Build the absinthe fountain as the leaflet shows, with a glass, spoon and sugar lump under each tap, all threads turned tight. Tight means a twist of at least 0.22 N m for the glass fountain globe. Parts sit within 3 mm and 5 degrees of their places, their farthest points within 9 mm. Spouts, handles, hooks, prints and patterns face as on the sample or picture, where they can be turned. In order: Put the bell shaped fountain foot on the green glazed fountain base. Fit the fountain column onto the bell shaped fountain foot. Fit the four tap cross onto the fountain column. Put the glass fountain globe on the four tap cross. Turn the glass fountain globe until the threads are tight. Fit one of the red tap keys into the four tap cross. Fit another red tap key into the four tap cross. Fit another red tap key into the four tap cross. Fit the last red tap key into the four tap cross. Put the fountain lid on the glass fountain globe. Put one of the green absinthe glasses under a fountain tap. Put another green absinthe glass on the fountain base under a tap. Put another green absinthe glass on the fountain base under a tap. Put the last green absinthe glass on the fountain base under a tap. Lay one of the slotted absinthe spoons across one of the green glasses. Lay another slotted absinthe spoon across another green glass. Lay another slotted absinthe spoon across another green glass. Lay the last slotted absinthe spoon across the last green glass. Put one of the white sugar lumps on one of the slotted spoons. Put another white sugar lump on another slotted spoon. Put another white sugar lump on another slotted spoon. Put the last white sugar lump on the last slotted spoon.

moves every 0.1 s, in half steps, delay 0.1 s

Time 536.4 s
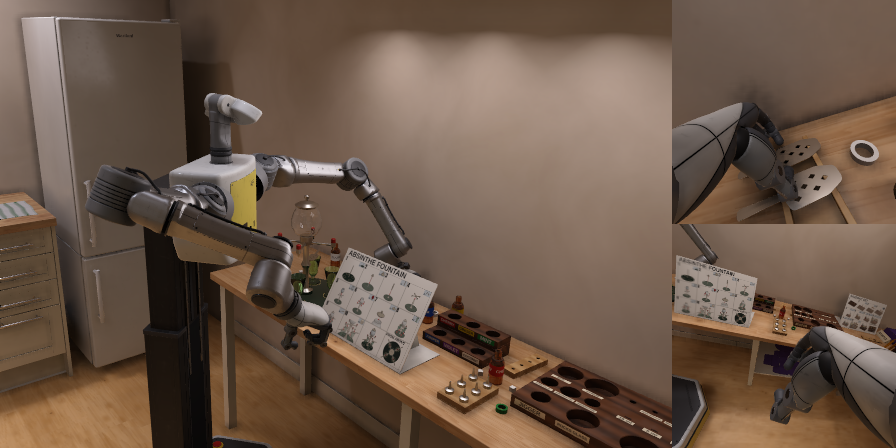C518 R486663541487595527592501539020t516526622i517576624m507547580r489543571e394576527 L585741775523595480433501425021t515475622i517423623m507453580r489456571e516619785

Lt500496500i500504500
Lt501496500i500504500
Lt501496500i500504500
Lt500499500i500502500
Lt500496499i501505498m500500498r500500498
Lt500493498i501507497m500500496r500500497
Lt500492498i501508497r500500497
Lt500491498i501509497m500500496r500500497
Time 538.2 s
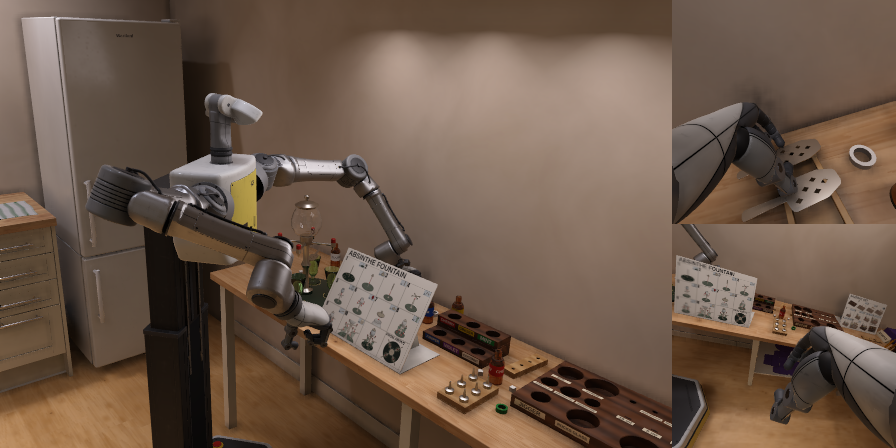C518 R486663541487595527592501539020t516526622i517576624m507547580r489543571e394576527 L585736775524595480435501424015t516471623i517427624m507453569r489454560e516614787

L494448495500470500500e505464496
L492444493500464500500t500492498m500499500
L490444493498462501500t500492498
L490442493498462501500t500492498
L491442494500462500500t500491497
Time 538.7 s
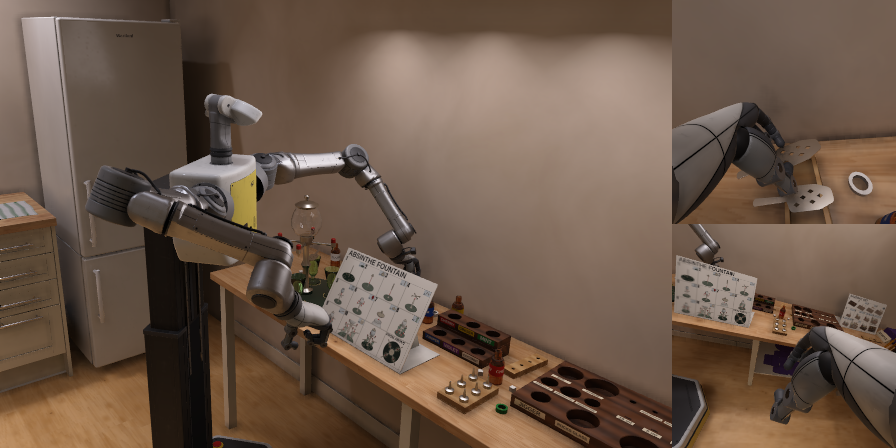C518 R486663541487595527592501539020t516526622i517576624m507547580r489543571e394576527 L583721774529595488461500408016t516471623i517427624m507451568r489454560e516605787

L492442493500462500500t500491497
L492442493500462500500t500491497
L494442492501462502500t500492498
L492444493501462502500t500492498
L492446493498462501500t500492498
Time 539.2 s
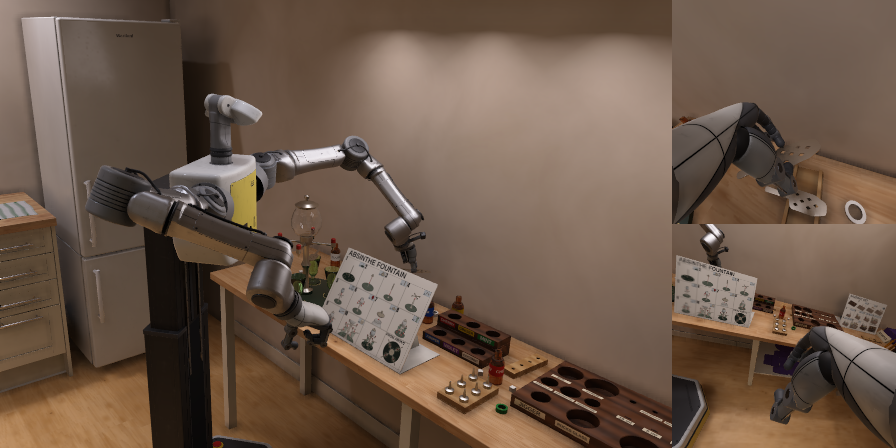C518 R486663541487595527592501539020t516526622i517576624m507547580r489543571e394576527 L582707772531595498492501400016t516471623i517427624m507451568r489454560e516599785

L492448493498462501500t500491497
L489452495500462500500t500491497
L486456495500462500500t500491497e510488483
L485462496500462500500t500492498e510490483
L483466497500462500500t500492498e511494482
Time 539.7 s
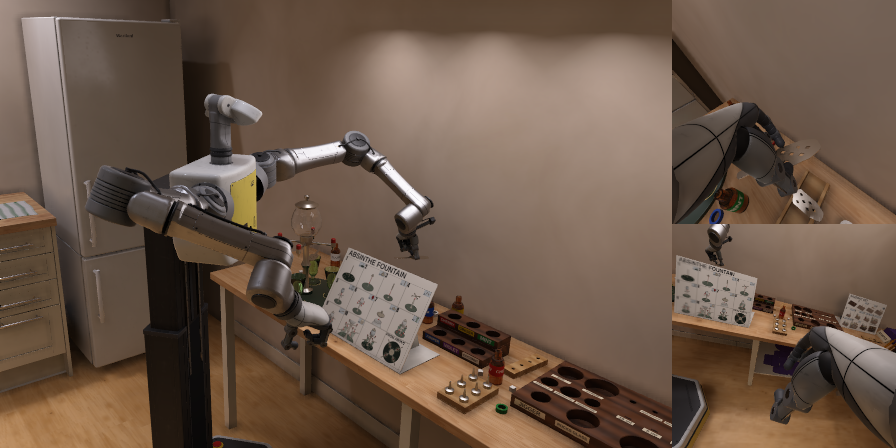C518 R486663541487595527592501539020t516526622i517576624m507547580r489543571e394576527 L579694771530595508527500404016t516471623i517427624m507451568r489454560e517594783

L480470497500464500500t500491498
L479474498500462500500t500491497
L476480501500462500500t500491497
L474484502500462500500t500491497
L473488500498462501500t500491497
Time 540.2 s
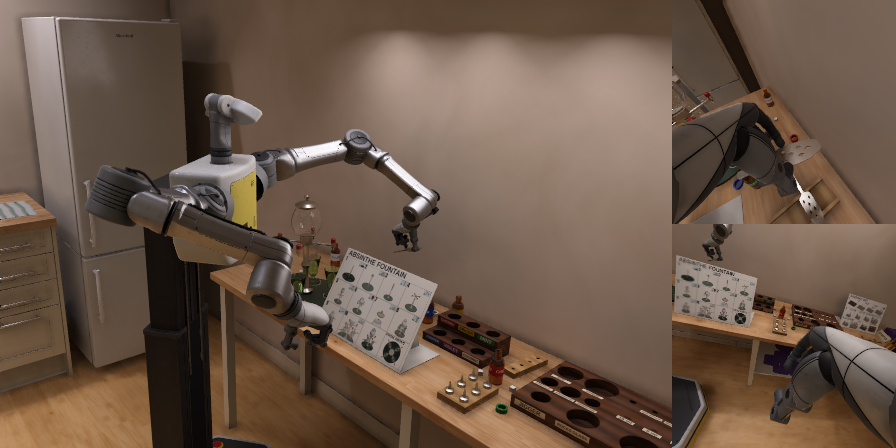C518 R486663541487595527592501539020t516526622i517576624m507547580r489543571e394576527 L574686771526595518559500419016t516471623i517427624m507451568r489454560e519593781

L471494501498464501500t500492498
L467498502500464500500t500492498
L465502503500462500500t500491498
L465506503500462500500t500491497
L464510504500464500500t500491497
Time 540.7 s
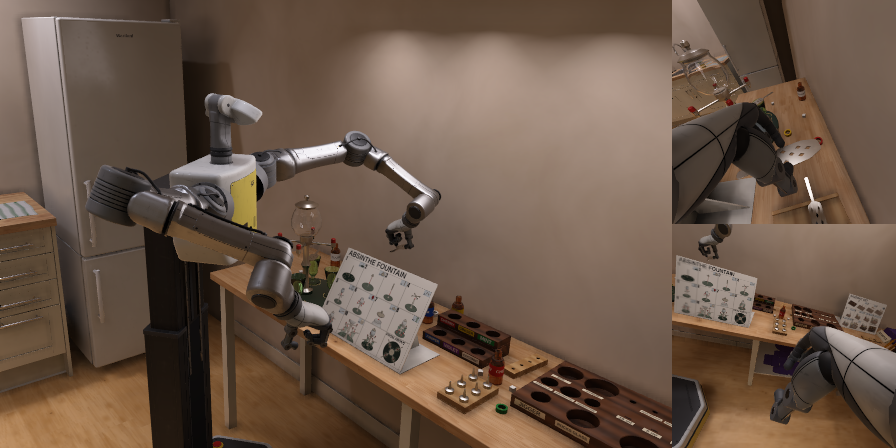C518 R486663541487595527592501539020t516526622i517576624m507547580r489543571e394576527 L566685771518595526583499445016t516471623i517427624m507451568r489454560e518595782

L462510503498464501500t500491497
L461512504498462501500t500491497
L461512504500462500500t500491497
L461512504500464500500t500492498
L461512504498464501500t500492498
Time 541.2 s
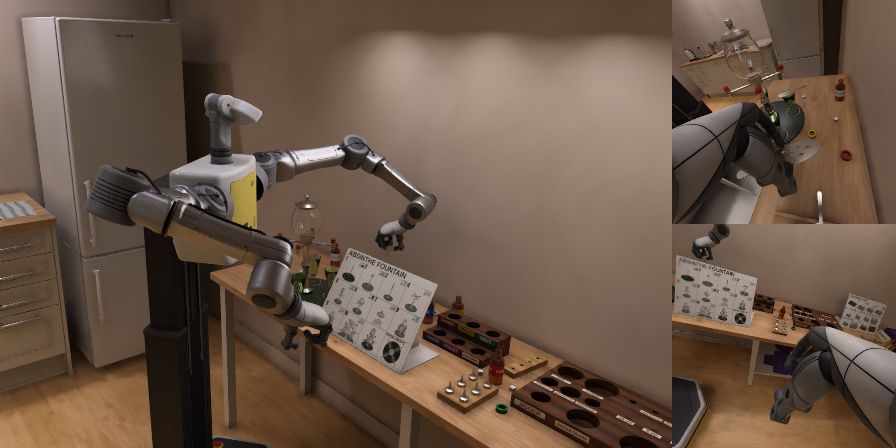C518 R486663541487595527592501539020t516526622i517576624m507547580r489543571e394576527 L554689772507595531598499481016t516471622i517427624m507451568r489454560e515600787

L461512504498462501500t500491498
L462512506498462501500t500491497
L462514506498464501500t500491497
L461514504499464498500t500491497
L459512505499462498500t500492498e477504527
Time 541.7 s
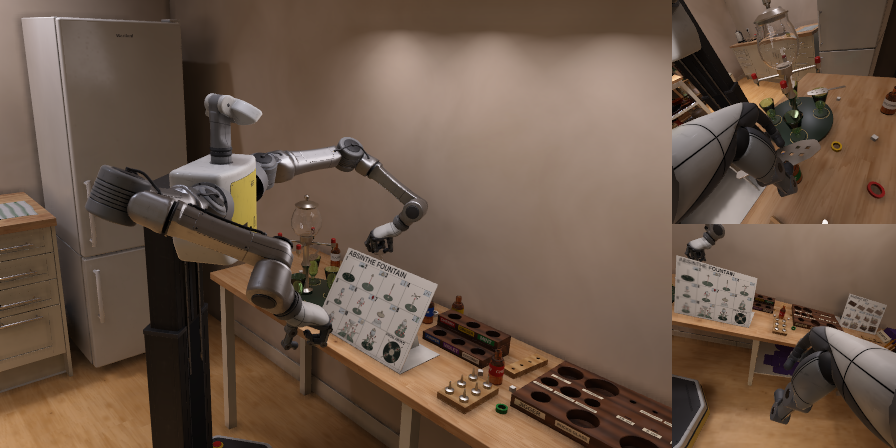C518 R486663541487595527592501539020t516526622i517576624m507547580r489543571e394576527 L544693772495595531599500516016t516471623i517427624m507451568r489454560e510603794

L461510504498462501500t500492498e479502523
L462512506498464501500t500491498
L462514506500464500500t500491497
L460512507500462500500t500491497
L459512508497462500500t500491497
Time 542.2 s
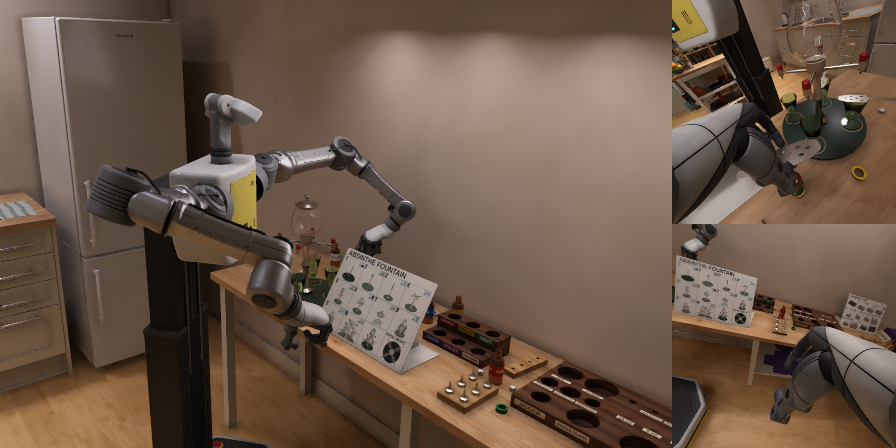C518 R486663541487595527592501539020t516526622i517576624m507547580r489543571e394576527 L534696773486595528589500546016t516471623i517427624m507451568r489454560e504603800

L459514508497462500500t500491497
L459516508499462498500t500491497
L457516509500464500500t500491498
L457518512500464500500t500492498
L455520513499462498500t500492498
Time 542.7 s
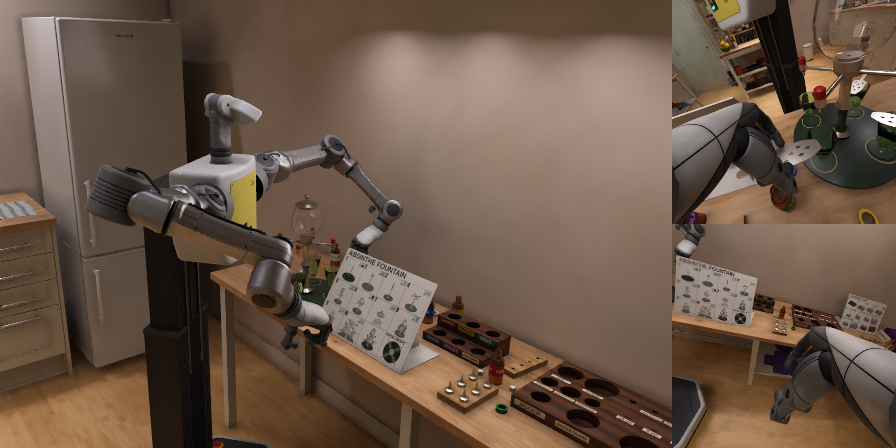C518 R486663541487595527592501539020t516526622i517576624m507547580r489543571e394576527 L523700775477595521567499574016t516471623i517427624m507451568r489454560e494603809

L453522514499462498500t500491497
L453524517497462500500t500491497
L453526520497464500500t500491497
L455526520500466500500t500491497
L463522517502472499500t500491498
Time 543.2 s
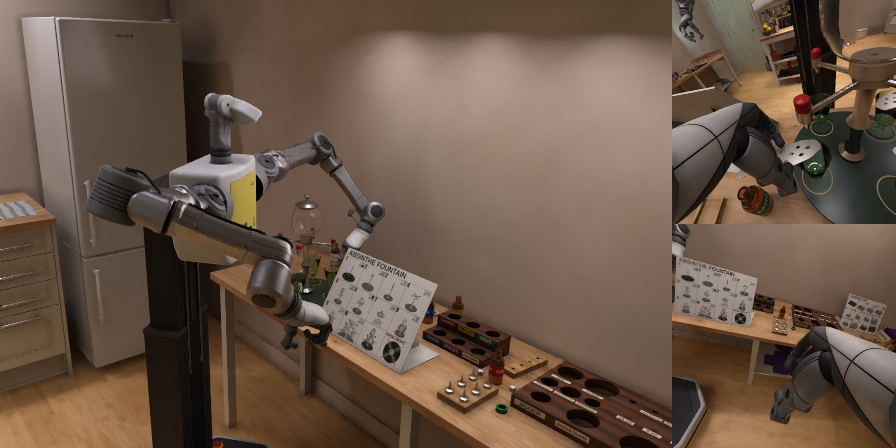C518 R486663541487595527592501539020t516526622i517576624m507547580r489543571e394576527 L511707779472595512537500593016t516471623i517427624m507451568r489454560e481602816

L474516512500482500500t500491498
L485506506499492498500t500491498
Lt500491497
Lt500491497
L500498500500500500500t500491497
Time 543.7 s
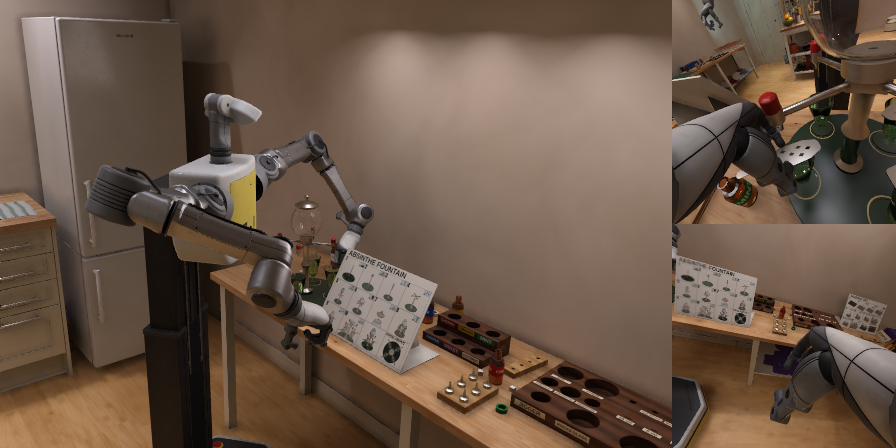C518 R486663541487595527592501539020t516526622i517576624m507547580r489543571e394576527 L505711781471595508523499597016t516471623i517427624m507451568r489454560e476601819

Lt500491497
Lt500491497
L497500500t500491497
L498506501t500492497
L500510503t500492498
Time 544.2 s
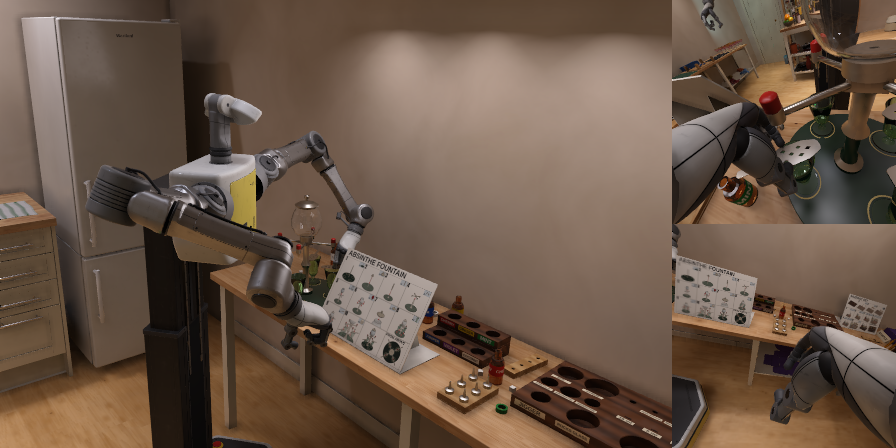C518 R486663541487595527592501539020t516526622i517576624m507547580r489543571e394576527 L505711781470595508523499597016t516471622i517427624m507451568r489454560e476601819

L500506503498500501500t500491498
Lt500491498
Lt500491497
Lt500491497
Lt500491497
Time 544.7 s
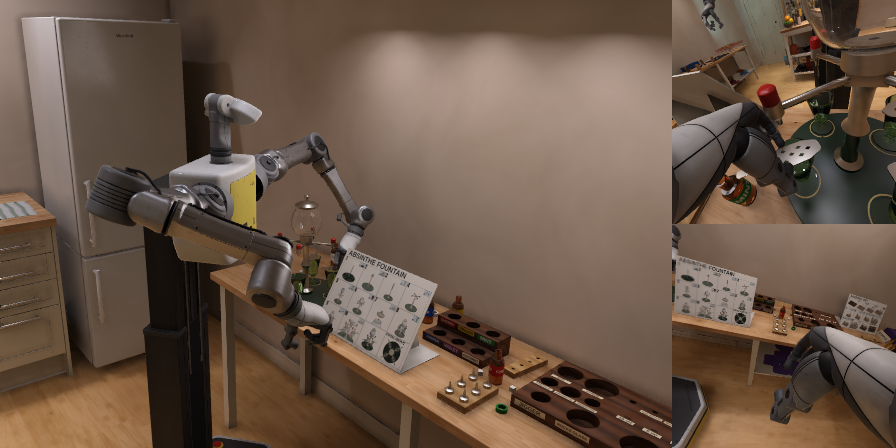C518 R487663541487595527592501539020t516526622i517576624m507547580r489543571e394576527 L505712782470595507523500597016t516471623i517427624m507451568r489454560e476602819

Lt500491497
Lt499493498i501507498
Lt500498499i501502499
Lt500501500i500499500
hold
Lt500502500
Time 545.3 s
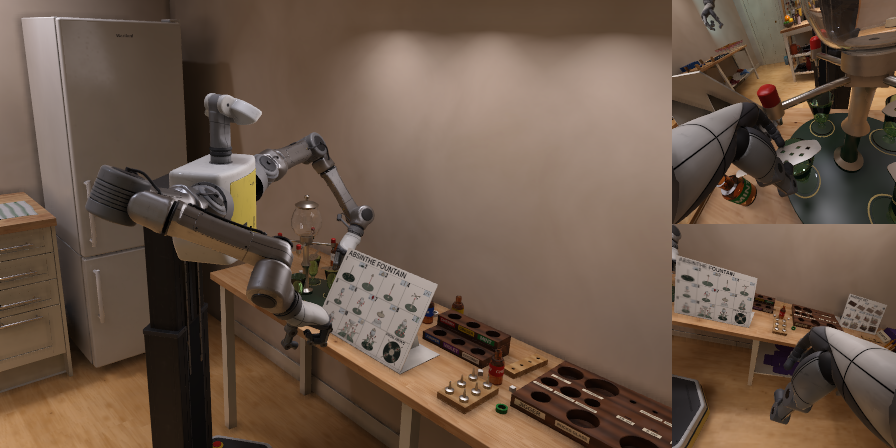C518 R486663541487595527592501539020t516526622i517576624m507547580r489543571e394576527 L505712782470595507523500597016t516471622i518427624m507451568r489454560e476602819

Lt499503500i499498500m500501504r500501504
Li500498500m500501506r500501506
Lm500500506r500501506
Lm500500507r500501506
Lm500501506r500501505
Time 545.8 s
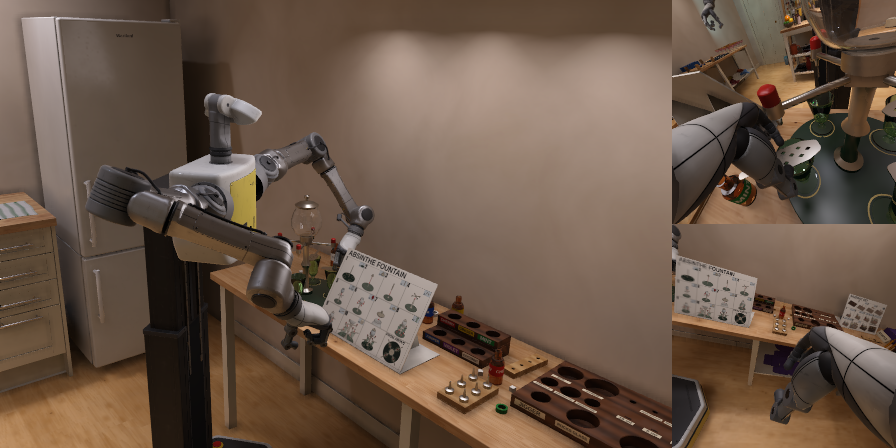C518 R486663541487595527592501539020t516526622i517576624m507547580r489543571e394576527 L505712782470595507523500597020t516474622i517424624m507452574r489455566e476602819

Lr500501503
hold
Lr500500501
L499496498m500500501
L503482498
L510468497500502500500t500501500i500499500
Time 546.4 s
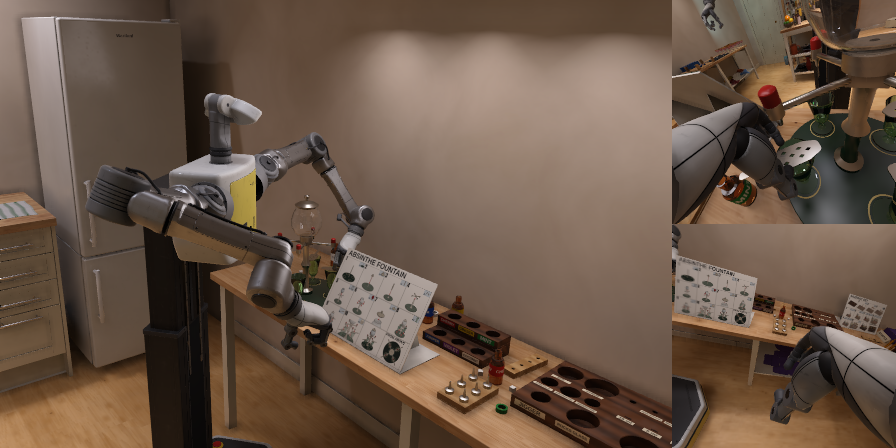C518 R487663541487595527592501539020t516526622i517576624m507547580r489543571e394576527 L506711781470595507523500597020t516474622i517424624m507453580r489456571e476601819

L527456493500512500500t500502500i500498500
L542452489500522500500
L552460487500530500500e545498477
L555468484501536502500t500501500
L551474485501538502500
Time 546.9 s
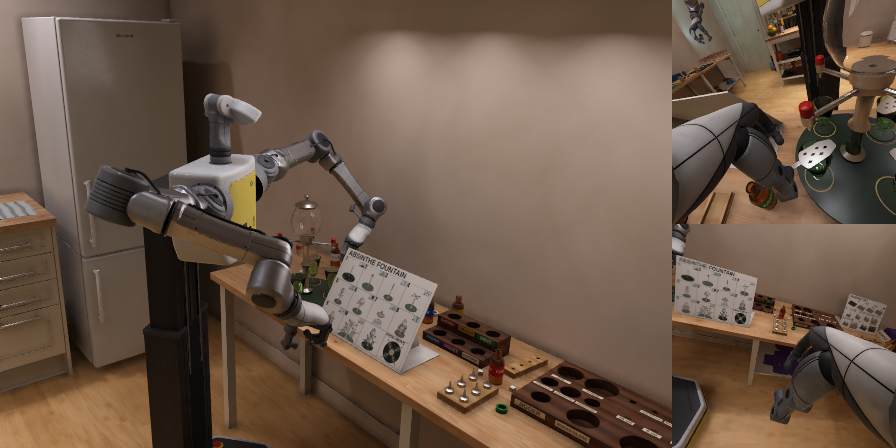C518 R487663541487595527592501539020t516526622i517576624m507547580r489543571e394577527 L518700779472595513544500590022t515476622i517422624m507453580r489456572e484600814

L543480488500538500500i499500500
L537484490500538500500
L536486491502538499500
L533488491502538499500
L530488490501538502500
